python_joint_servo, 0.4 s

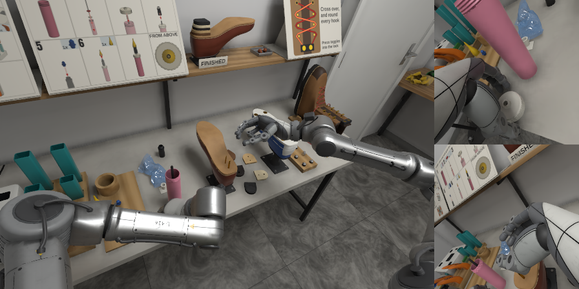R joints 31 80 -27 125 94 -21 70, 603 -222 265, 0 94 -34, 100 0 1, 24, tips 15 31 134, 26 71 135, 7 71 135, -11 43 71. L joints 83 29 -95 120 57 -104 152, 544 17 21, 0 0 -100, -76 -65 0, 70, tips 12 -8 134, 25 -94 135, 7 -94 135, -11 -43 71. Torso joints 626. Base. Camera 176 118 713, 64 -37 -67, -44 -89 7
right.servo_j([0.538, 1.403, -0.469, 2.190, 1.633, -0.371, 1.218])
right.gripper.move(0.024)
right.move_thumb(0.015, 0.031, 0.134)
right.move_index(0.026, 0.071, 0.135)
right.move_middle(0.007, 0.071, 0.135)
right.move_ring(-0.011, 0.043, 0.071)
left.servo_j([1.455, 0.500, -1.664, 2.096, 1.001, -1.813, 2.645])
left.gripper.move(0.070)
left.move_thumb(0.012, -0.008, 0.134)
left.move_index(0.025, -0.094, 0.135)
left.move_middle(0.007, -0.094, 0.135)
left.move_ring(-0.011, -0.043, 0.071)
torso.move(0.626)
base.move(0.000, 0.000, 0.000)

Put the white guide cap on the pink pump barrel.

right.move_ring(-0.011, 0.044, 0.071)
left.servo_j([1.455, 0.498, -1.674, 2.093, 0.997, -1.805, 2.648])
left.gripper.move(0.069)
left.move_thumb(0.012, -0.009, 0.134)
left.move_index(0.025, -0.092, 0.135)
left.move_middle(0.007, -0.093, 0.135)
